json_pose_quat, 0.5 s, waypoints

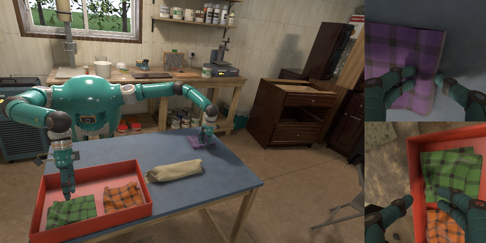R 756 -92 135, 44 1 -90, -90 -2 -44, 37, tips 0 -28 146, 12 27 147, -12 27 147. L 479 610 18, -6 0 -100, 100 2 -6, 29, tips 0 23 144, 12 -23 145, -12 -24 145. Base. Camera 1328 6 689, -79 40 -46, 40 91 11
{"right": {"position": [0.756, -0.092, 0.135], "rotation": [0.158, -0.697, 0.681, -0.158], "gripper": 0.037, "thumb": [0.000, -0.028, 0.146], "index": [0.012, 0.027, 0.147], "middle": [-0.012, 0.027, 0.147]}, "left": {"position": [0.479, 0.610, 0.018], "rotation": [0.022, -0.699, -0.715, 0.020], "gripper": 0.029, "thumb": [0.000, 0.023, 0.144], "index": [0.012, -0.023, 0.145], "middle": [-0.012, -0.024, 0.145]}, "base": [0.000, 0.000, 0.000]}

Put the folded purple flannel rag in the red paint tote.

{"right": {"gripper": 0.038}, "left": {"position": [0.473, 0.610, 0.019], "rotation": [0.027, -0.699, -0.714, 0.024], "gripper": 0.000, "thumb": [0.000, 0.005, 0.140], "index": [0.012, -0.008, 0.142], "middle": [-0.012, -0.008, 0.142]}}
